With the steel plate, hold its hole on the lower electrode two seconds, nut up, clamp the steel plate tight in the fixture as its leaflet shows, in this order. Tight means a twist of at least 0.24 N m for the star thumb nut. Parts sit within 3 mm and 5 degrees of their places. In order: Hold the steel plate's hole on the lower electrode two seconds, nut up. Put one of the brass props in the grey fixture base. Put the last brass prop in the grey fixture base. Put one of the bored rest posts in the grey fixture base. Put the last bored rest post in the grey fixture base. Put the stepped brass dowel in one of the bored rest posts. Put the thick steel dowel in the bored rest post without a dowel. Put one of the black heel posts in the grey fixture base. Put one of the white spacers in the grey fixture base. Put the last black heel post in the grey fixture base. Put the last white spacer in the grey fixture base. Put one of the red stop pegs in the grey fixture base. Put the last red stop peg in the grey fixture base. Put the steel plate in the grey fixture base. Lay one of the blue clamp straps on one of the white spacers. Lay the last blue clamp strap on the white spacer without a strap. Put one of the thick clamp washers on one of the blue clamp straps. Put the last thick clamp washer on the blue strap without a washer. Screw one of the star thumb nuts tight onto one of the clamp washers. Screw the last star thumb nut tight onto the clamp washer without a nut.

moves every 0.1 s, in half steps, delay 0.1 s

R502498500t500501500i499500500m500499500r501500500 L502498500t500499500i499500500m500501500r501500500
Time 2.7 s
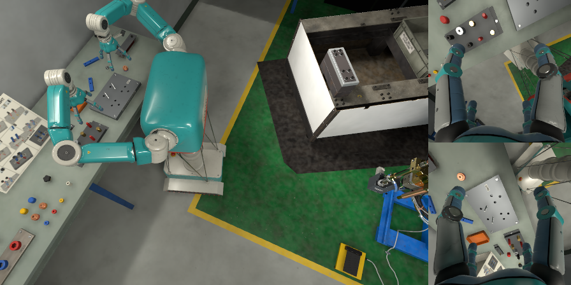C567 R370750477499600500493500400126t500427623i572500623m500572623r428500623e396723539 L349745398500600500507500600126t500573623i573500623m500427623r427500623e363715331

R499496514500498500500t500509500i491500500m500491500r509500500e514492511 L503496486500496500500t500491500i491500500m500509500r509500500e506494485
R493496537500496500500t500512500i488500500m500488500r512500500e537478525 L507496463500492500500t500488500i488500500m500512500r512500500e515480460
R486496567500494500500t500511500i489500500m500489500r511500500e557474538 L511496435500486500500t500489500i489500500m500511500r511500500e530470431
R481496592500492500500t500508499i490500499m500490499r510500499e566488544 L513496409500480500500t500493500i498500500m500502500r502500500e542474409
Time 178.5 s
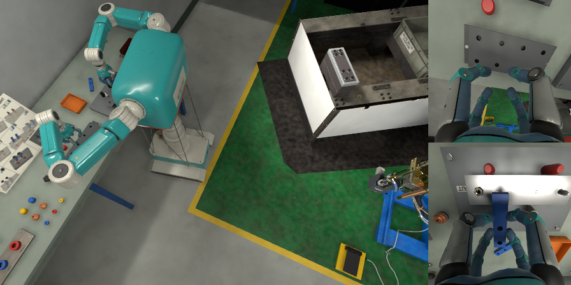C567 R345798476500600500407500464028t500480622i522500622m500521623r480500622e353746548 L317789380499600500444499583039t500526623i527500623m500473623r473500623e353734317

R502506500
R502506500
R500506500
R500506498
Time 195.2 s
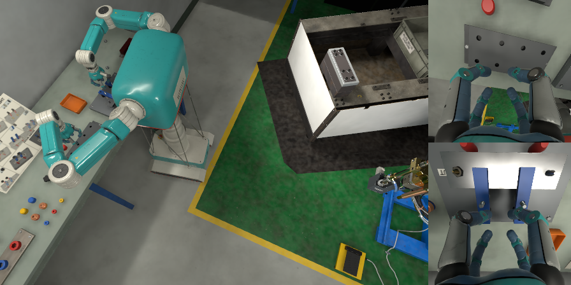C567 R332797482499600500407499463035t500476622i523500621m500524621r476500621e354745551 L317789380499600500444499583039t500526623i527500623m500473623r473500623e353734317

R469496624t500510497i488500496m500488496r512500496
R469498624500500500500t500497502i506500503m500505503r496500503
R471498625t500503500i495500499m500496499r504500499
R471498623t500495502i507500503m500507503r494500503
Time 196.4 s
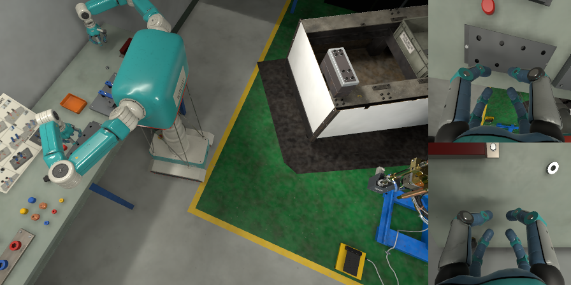C567 R313801562501600499407500464034t500476623i523500623m500523623r476500623e382743583 L317789380499600500444499583039t500526623i527500623m500473623r473500623e353734317

R479552592
R486556560e492522490
R493550529
R498526510
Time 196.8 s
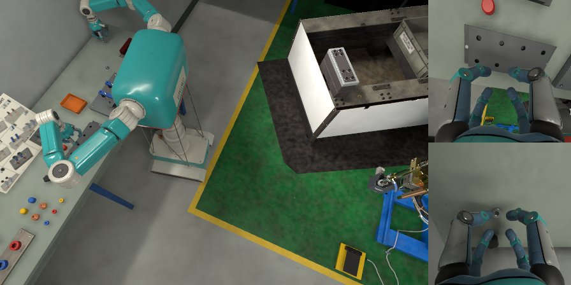C567 R309814579501600500407500463034t500476623i523500623m500523623r476500623e380749581 L317789380499600500444499583039t500526623i527500623m500473623r473500623e353733317

R502506500
hold
hold
R505504497
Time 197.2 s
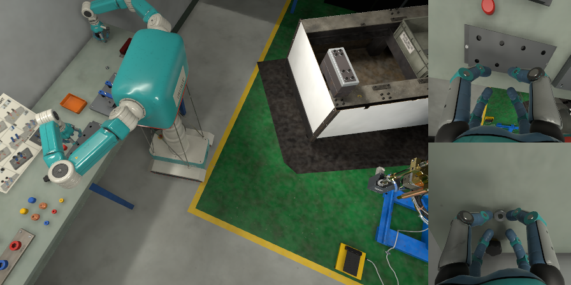C567 R309816579500600500407500463034t500476623i523500623m500523623r476500623e380749581 L317789380499600500444499583039t500526623i527500623m500473623r473500623e353734317

R510512494
R507514496
R502512499
R502510499
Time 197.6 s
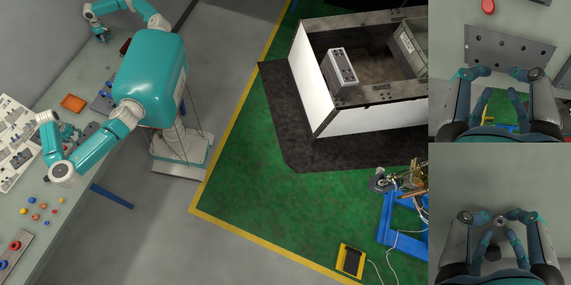C567 R310819579500600500407500463034t500476623i523500623m500523623r476500623e381751581 L317789380499600500444499583039t500526623i527500623m500473623r473500623e353734317

R502508499t500504500i497500500m500497500r503500500
R502504499t500511500i490500500m500489500r511500500
R502506499t500503499i495500499m500496499r505500499
Rt500507497i490500496m500490496r510500496
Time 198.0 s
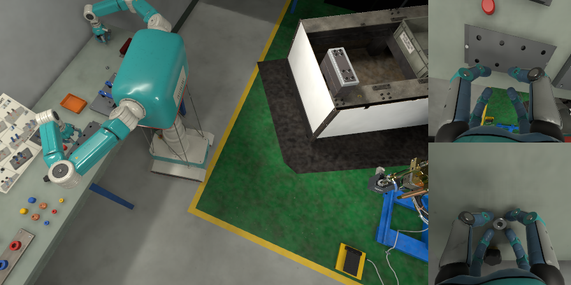C567 R310820579500600500407500464021t500483623i518500623m500517623r482500623e381751581 L317789379499600500444499583039t500526623i527500623m500473623r473500623e353734317

Rt500508497i488500495m500488495r512500495
Rm500489496
hold
hold
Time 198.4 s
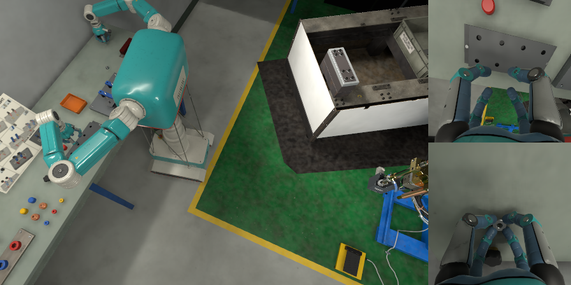C567 R310820579500600500407500464017t500485622i515500622m500515622r485500622e381752581 L317789379499600500444499583039t500526623i527500623m500473623r473500623e353734317

Rt500506497
R500500498
R500484498
R502460492
R510432476i490500495
R519416453
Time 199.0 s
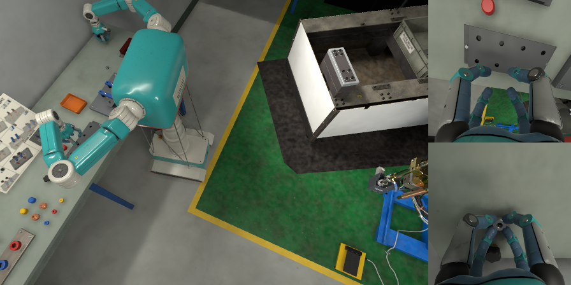C567 R311813576500600500407500463017t500485622i515500622m500515622r485500622e382748582 L317789380499600500444499583039t500526623i527500623m500473623r473500623e353734317

R526422424
R533440403e510466509
R538456390
R541468384
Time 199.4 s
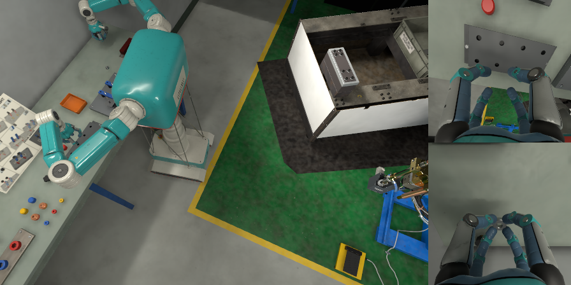C567 R316800559500600500407500463017t500485622i515500622m500515622r485500622e384741584 L317789380500600500444499583039t500526623i527500623m500473623r473500623e353734317

R542478382
R542484382
R542490382
R542494381
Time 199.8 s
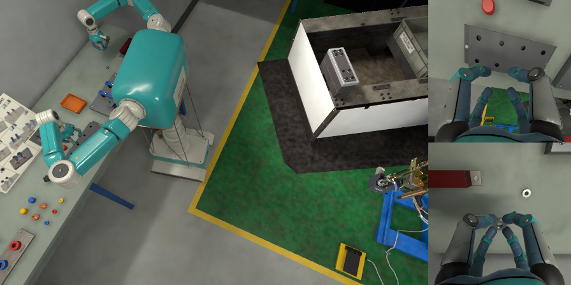C567 R325797533500600500407500463017t500485622i515500622m500515622r485500622e378741580 L317789380499600500444499583039t500526623i527500623m500473623r473500623e353734317

R542496381
R540496382e444504448
R540496380e439504434
R542496381
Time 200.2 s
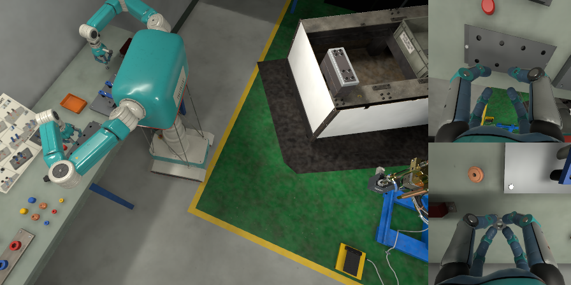C567 R335796503500600500407500463017t500485622i515500622m500515622r485500622e365743568 L317789380499600500444499583039t500526623i527500623m500473623r473500623e353734317

R541498388
R539498396 L502498500
R530502417
R520504439
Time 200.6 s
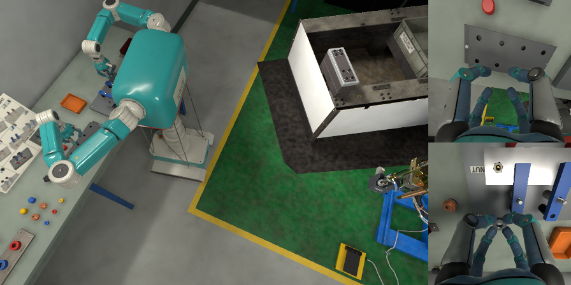C567 R342797481500600500407500463017t500485622i515500622m500515622r485500622e355746552 L317789379499600500444499583039t500526623i527500623m500473623r473500623e353734317

R512502468
hold
R502498500
hold
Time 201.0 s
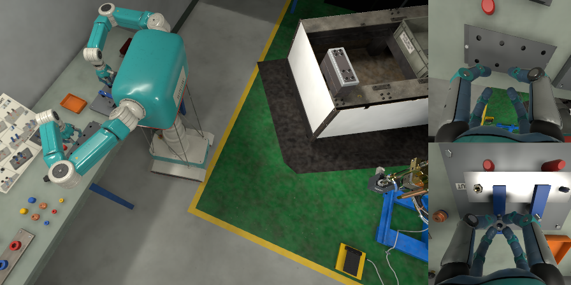C567 R344798477500600500407500464017t500485622i515500622m500515622r485500622e353747548 L317789380499600500444499583039t500526623i527500623m500473623r473500623e353734317

hold
hold
hold
R502500499
